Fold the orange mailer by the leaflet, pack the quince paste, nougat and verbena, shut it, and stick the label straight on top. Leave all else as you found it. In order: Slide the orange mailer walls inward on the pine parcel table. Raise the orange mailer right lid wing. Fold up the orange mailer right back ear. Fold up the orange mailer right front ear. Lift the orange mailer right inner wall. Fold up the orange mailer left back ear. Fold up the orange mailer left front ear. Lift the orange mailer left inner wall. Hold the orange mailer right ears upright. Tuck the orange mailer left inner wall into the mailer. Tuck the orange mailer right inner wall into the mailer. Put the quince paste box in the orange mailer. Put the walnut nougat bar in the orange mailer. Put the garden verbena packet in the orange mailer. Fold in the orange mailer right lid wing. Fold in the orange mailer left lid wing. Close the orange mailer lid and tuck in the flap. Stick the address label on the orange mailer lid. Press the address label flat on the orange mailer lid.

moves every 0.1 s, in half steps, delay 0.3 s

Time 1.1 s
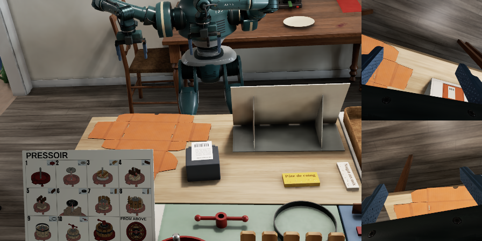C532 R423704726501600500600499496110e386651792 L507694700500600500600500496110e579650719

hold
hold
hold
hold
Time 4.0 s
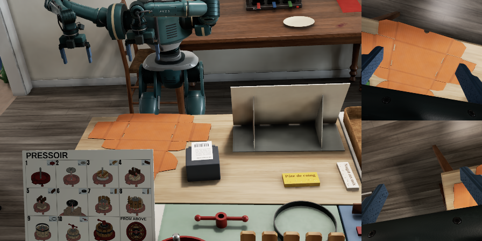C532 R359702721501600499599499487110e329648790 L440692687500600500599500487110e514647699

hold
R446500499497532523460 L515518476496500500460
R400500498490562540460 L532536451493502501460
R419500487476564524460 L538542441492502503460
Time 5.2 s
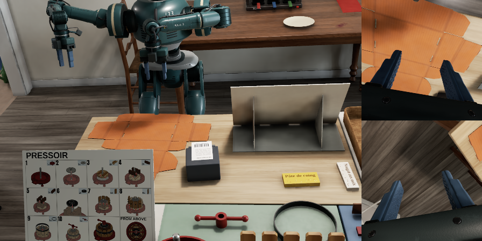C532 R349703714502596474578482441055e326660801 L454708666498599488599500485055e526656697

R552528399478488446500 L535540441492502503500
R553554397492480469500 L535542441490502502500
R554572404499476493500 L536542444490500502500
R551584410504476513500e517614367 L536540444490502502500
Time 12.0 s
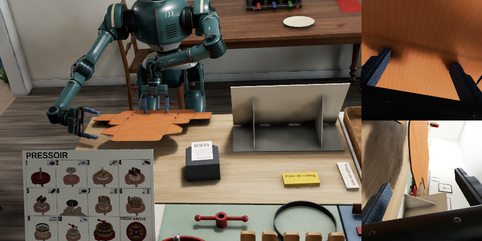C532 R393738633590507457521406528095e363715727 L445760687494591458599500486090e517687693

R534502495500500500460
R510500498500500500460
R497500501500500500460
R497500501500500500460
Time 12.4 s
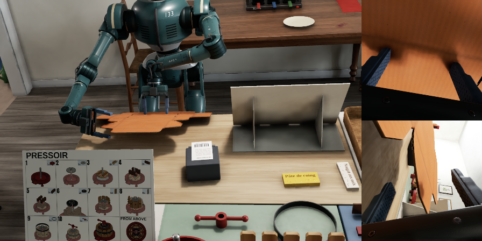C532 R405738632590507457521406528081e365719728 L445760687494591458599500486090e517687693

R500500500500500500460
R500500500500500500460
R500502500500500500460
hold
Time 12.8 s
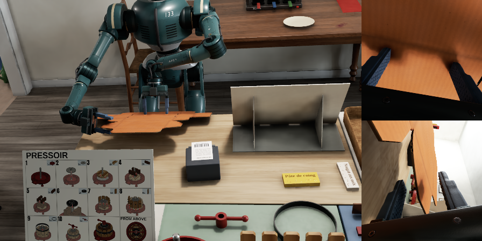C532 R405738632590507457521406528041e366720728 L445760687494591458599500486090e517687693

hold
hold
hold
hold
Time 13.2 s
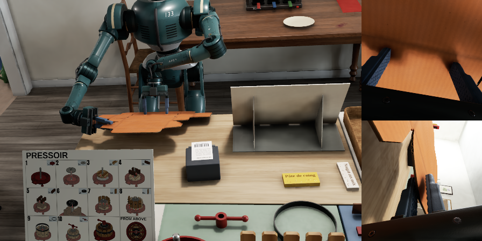C532 R405738632590507457521406528005e366720728 L445760687494591458599500486090e517687693

hold
R500500500496500500500 L502496496
R503498504480498503500 L505476491495498502500
R505494507468498506500 L505460482485498503500
R504494509466500505500 L505466469473500504500
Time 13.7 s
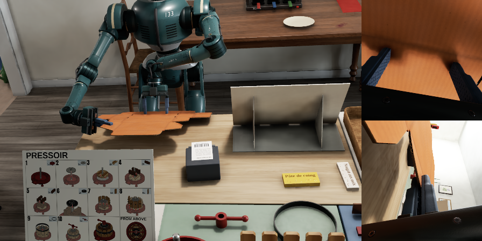C532 R405738632590507457521407529002e366720728 L445760687494591458599500486090e517686693

R503496511469500504500 L503480454466500505500
R503498511471500503500 L503488445461500505500e491494500
R502500510476500503500 L503494450464498504500
R500500504485500503500 L501510471481500502500
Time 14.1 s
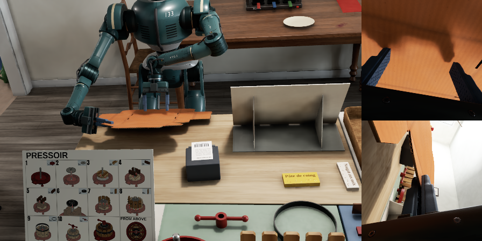C532 R405737633590500457523416548002e367723730 L446754682493583445599500487090e519684693

L498526490496500500500
R500500500 L497530496
L498528499500500500500
L498528499
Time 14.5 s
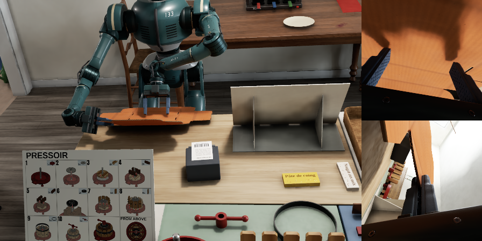C532 R406737635590496457524423559002e367725731 L446753674491571430599500487090e518684693

hold
hold
hold
R516482517499496502533e477506522
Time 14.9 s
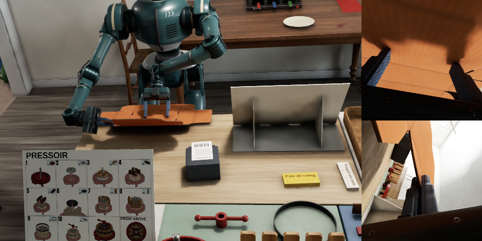C532 R406737635590496457525424560002e367725732 L446756673491569428599500488090e517687693

R531468541500492504540
R541466555497488510540
R537466555491486513540
R531468557486484518536
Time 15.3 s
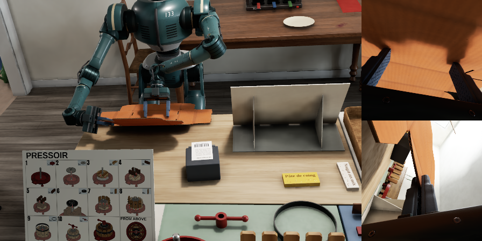C532 R408734638591497458526425561008e362727737 L446756673491569428599500488090e517687693

R524470558484484519531
R520474562484484519500
R515480566483482520500
R512488569482484522500e461484532
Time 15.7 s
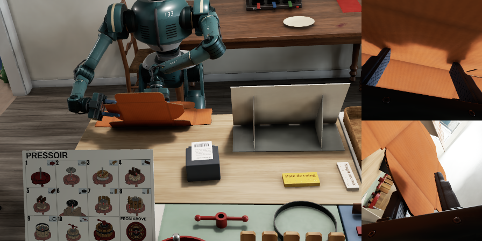C532 R414727650594505467528433569049e355727744 L445756673491569428599500487090e516687693

R510494568481486524505e459482535
R510502568482486522500e465486538 L503516504
R508510567483488520500
R508518567481490519500
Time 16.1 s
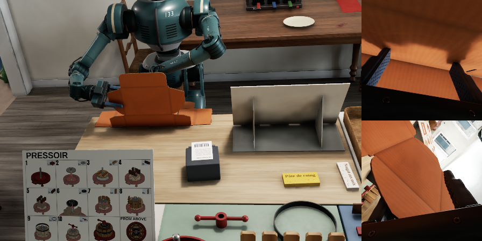C532 R417723663596515475529446579065e349725749 L445756673491569428599500487090e516687693

R509524565480492517500
R508530563479496510500
R506530550483498502490
R496504495502500496500
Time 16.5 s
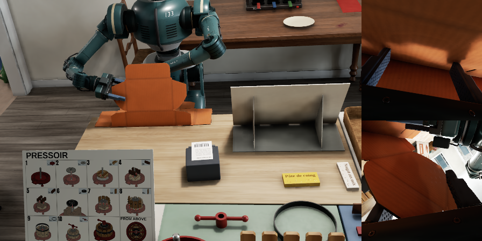C532 R420725680594529480529466589070e340723761 L445756673491569428599500487090e516687693

R486478441521502490480
R475470413526504484500
R467478411526508480493
R456486416526512475500e523498451
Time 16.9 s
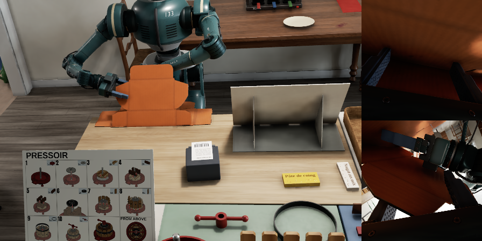C532 R420728686593529478529473592061e339724766 L445756673491569428599500487090e516687693

R444494426523514473500
R428502443517512480500
R416506459512510486500
R407508470510510489500
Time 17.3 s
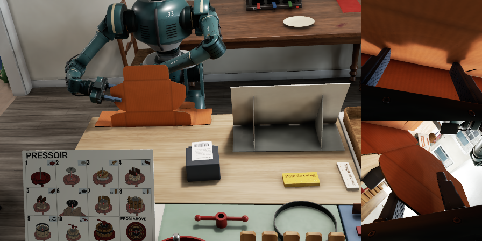C532 R411723666596517478528449581045e346724751 L446756673491569428599500487090e516687693

R414514475514510491460
R447530477535518498460
R482548477560528506460e477482515
R496558478570530512500e475476514
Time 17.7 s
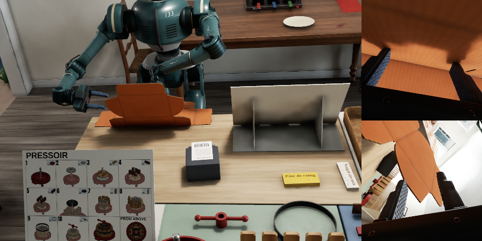C532 R392725658595509471528438573044e347722748 L445756673491569428599500487090e516687693

R498558478571532510500e481474502
R500556478571532510500
R501554480569530511500
R509546482556526509500
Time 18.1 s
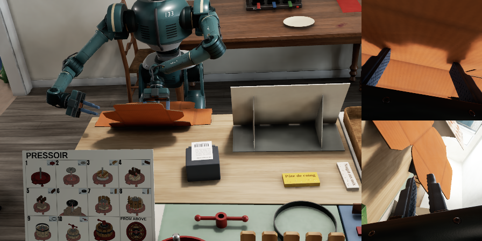C532 R388735653588528461542415533008e343717749 L446756673491569428599500487090e516687693

R518538487542520506500
R530528491524514506500
R537520494509508505500
R542514497503504504500
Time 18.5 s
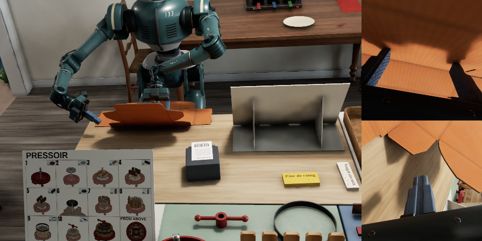C532 R389745649578550462549414487000e343713745 L446756673491569428599500487090e516687693

R544514498
R528508499
R507504499500502500500
hold
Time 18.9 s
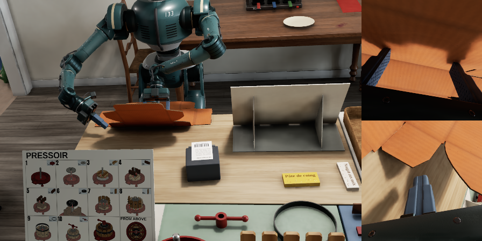C532 R396749648573557462550418474000e345714743 L445756673491569428599500487090e516687693

hold
hold
hold
R499502497
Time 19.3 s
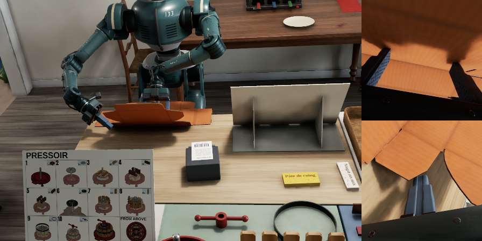C532 R400750648573557462550418474000e345714743 L445756673491569428599500487090e516687693

R500504496
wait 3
R508498524502496501500 L502518501513500498500
R517496549502494501500e471490530 L502518501520500497500
R520496558500496500500 L504520500522500496500
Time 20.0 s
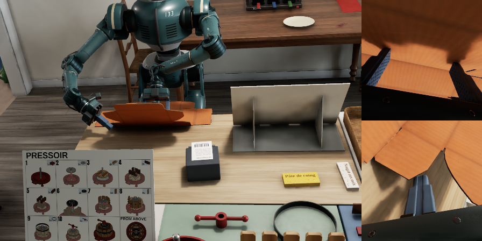C532 R400750648573557462550418473000e346715743 L445756673491569428599500487090e516687693

R526500559500494500500 L504520500522500496500
R533502553 L504520502522500496500e504496500
R539502547 L504520502522500496500e504496500
R547502536 L504520502522500496500e504500500
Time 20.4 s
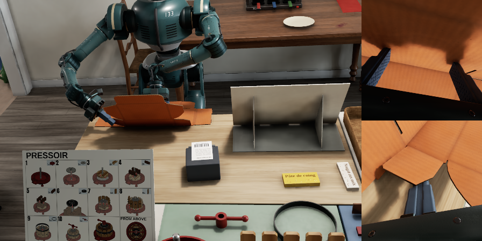C532 R402749656573557463551418475000e341713748 L445757673492576435599500487090e518686693

R553502523 L504520502522500498500e504500500
R558500510 L504522502522500498500
R548498502 L504522502522500498500
R492492512 L504522502520500497500
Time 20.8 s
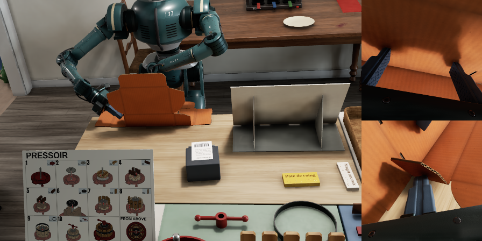C532 R411749666574557464552418476000e337713754 L445757672493584446599500487090e519684693

R430484527 L504520502517500498500
R418484545501500498500 L504520502514500498500
R445490564500498496500 L504520502514500498500
R486500587497496492500 L504520502514500498500
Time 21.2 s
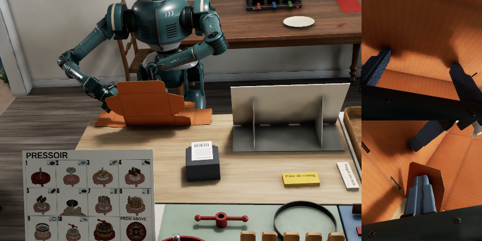C532 R415747670574557465552418476000e335711757 L445757672495591459599500487090e520683693

R518506609497496489500 L504520502514500498500
R536510618495496488500 L504520502514500498500
R542512619495496488500 L504520502514500498500
R543516617495496488500 L504520502514500498500
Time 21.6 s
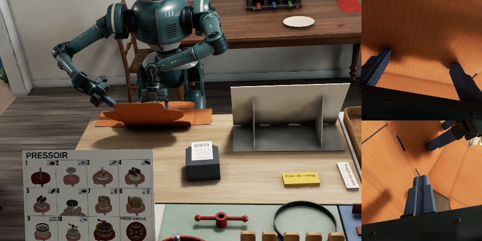C532 R405745684576554465549416477000e329707769 L445757672496594466599500487090e520683693

R540522606496494487500 L504520502513500498500
R536542575494496481500 L504520502512500499500
R532560539491498475500 L504520502512500499500
R528568508488498471500 L504520502513500498500
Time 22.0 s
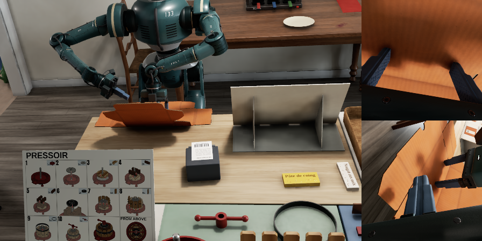C532 R415748713582545465541411483000e324697788 L445758672497597476599500487090e519684693

R524568481487498473500 L504520502513500498500
R516550456492500480500 L504520502513500498500
R510522438497500489500 L504520502512500499500
R508488450500500500500 L503520504509500500500e496506500
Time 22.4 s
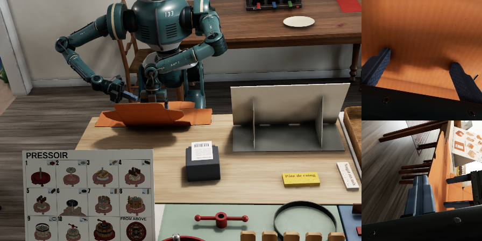C532 R422761720589526463524403490000e333718795 L445758672498599484599500487090e518684693

R509462482503500511500
R509450496506500514500
R511446492508500515500
R510446480507500517500
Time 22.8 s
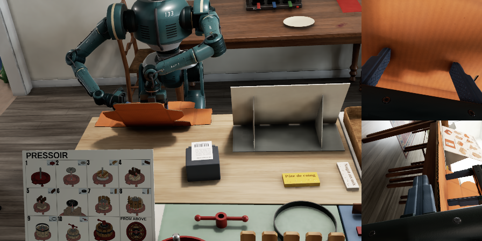C532 R424763710591520463518402492000e336722789 L445758672499600490599500487090e517684693

R510450472507500517500
R507456461507500517500
R504464453506500519500
R503476447508500520500 L502520501503498499500
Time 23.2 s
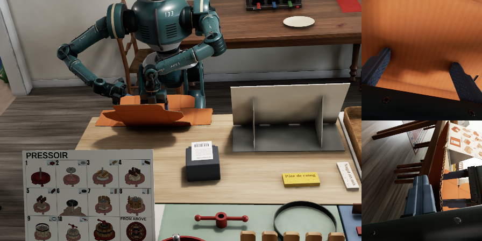C532 R426754709588531464529405488000e330713782 L446758672499600490599500486090e518684693

R498488443508502520500
R496500439508502520500 L501520503
R493512440508502520500
R496508482503502508500e504496484
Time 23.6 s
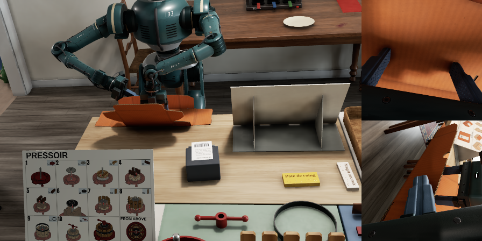C532 R427746698582547467543412482000e329706767 L446758672499600491599500487090e517684693

R500498538493500487500e483488536
R502502571491500475500e478494569
R494518576491500475500
R474520563495498488500
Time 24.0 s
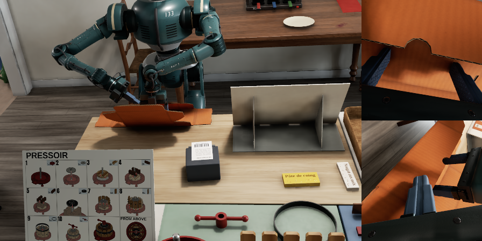C532 R427746692578553468550415480000e330705764 L446758672499600491599500487090e517684693

R449516546502496505500
R432510535506494514500
R426506529508492520500
R445504519508494515500
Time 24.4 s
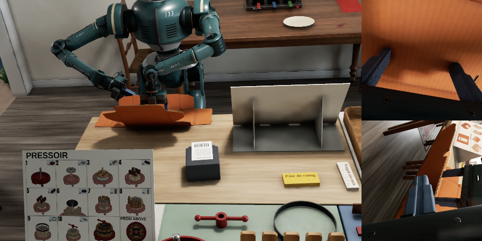C532 R423749707584542466539409485000e326701779 L446758672499600491599500487090e517684693

R477502506
hold
hold
R501502498
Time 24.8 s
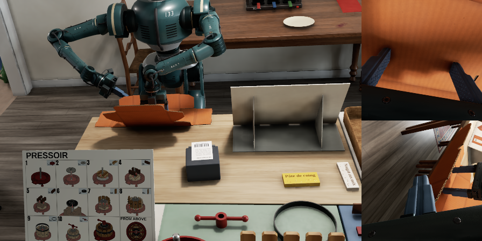C532 R410750713580553472550415483000e324693784 L446758672499600491599500487090e517684693

hold
Re502510505
Re503518511
Re505522512
Re505520512
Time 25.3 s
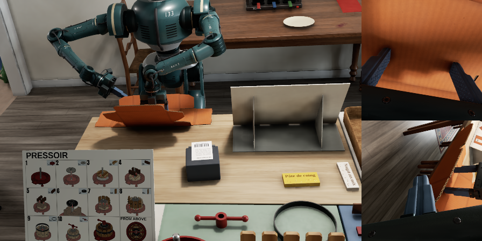C532 R410750713580553472550415482000e324693784 L446758672499600491599500487090e517684693

R501502498e505522512
R501502498e507526513
Re510532516
Re511534517
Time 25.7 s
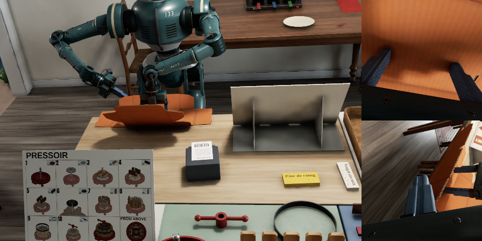C532 R410750713580553472550415482000e324697787 L446758672499600491599500487090e517684693

Re515540519
R501500498499498502500e519546519
Re523550521
R501500498500500500500e529554522
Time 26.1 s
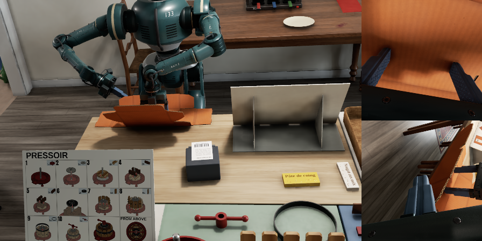C532 R410750713580553472550415482000e327706791 L446758672499600491599500487090e517684693

R501502498e534558522
Re540562518
Re545564517
Re552562513
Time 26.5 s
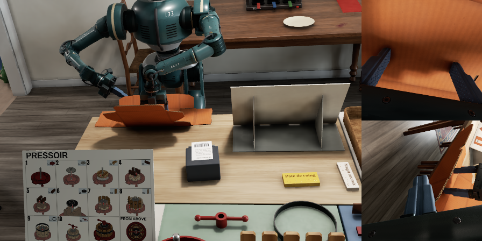C532 R410750713580553472550415483000e334718796 L446758672499600491599500487090e517684693

R500500487501498503500e544554493
R499496459502494505500e520534448
R501494437503490508500e503516411
R507496429503486508500e506510402
